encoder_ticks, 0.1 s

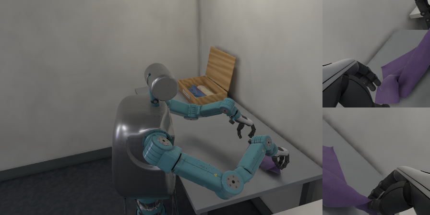R joints 68 20 -57 80 30 -66 37, 663 -90 87, 13 3 -99, 97 22 14, 0, tips 14 42 124, 22 50 125, 2 46 125. L joints 59 27 -45 104 27 -94 47, 577 151 117, 0 0 -100, -100 -1 0, 40, tips 15 -19 124, 22 -74 125, 4 -74 125. Torso joints 261. Base. Camera 89 -1090 963, 2 90 -44, 99 -6 -8
2821,2272,1400,2955,2394,1298,2472,0,14,42,124,22,50,125,2,46,125,2723,2350,1539,3232,2359,979,2578,40,15,-19,124,22,-74,125,4,-74,125,261,0,0,2048

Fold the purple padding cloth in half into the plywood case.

2821,2272,1400,2955,2394,1299,2472,0,19,70,110,20,33,117,5,37,120,2725,2348,1538,3220,2362,989,2569,40,14,-18,124,22,-74,125,4,-74,126,261,0,0,2048
